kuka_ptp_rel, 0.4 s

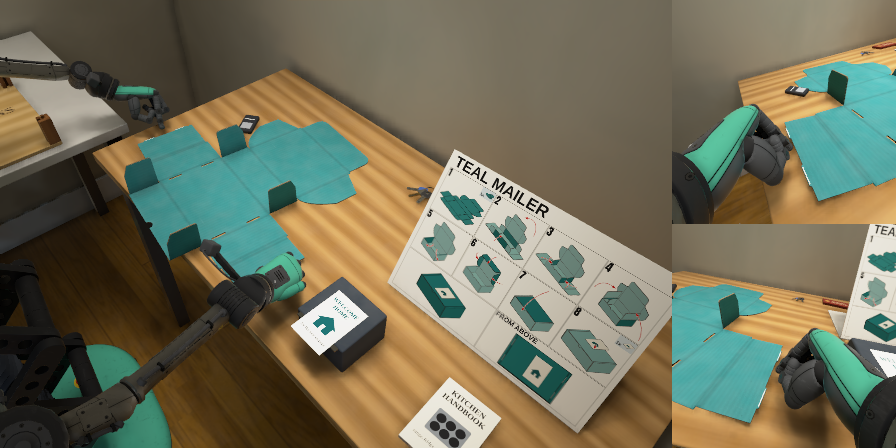R joints 20 57 -31 95 72 -26 19, 546 -256 31, 17 51 -84, 98 -1 18, 0, tips 21 44 80, 18 48 125, 6 43 74, -10 40 66, -22 39 60. L joints 30 68 -46 82 121 -23 -22, 548 352 31, 16 -52 -84, -98 0 -19, 0, tips 21 -44 80, 18 -45 123, 7 -44 74, -10 -40 66, -22 -39 60. Torso joints 276. Base. Camera 277 -841 848, 40 56 -73, 82 -57 0

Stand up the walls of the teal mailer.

R: PTP_REL {A1 -0.24, A2 -2.10, A3 -0.62, A4 -0.66, A5 -0.26, A6 1.17, A7 0.07}
L: PTP_REL {A1 -1.28, A2 -1.55, A3 0.29, A4 0.50, A5 0.21, A6 1.80, A7 0.00}
L: SET_index({index_x -0.7, index_y -3.2, index_z -0.1})
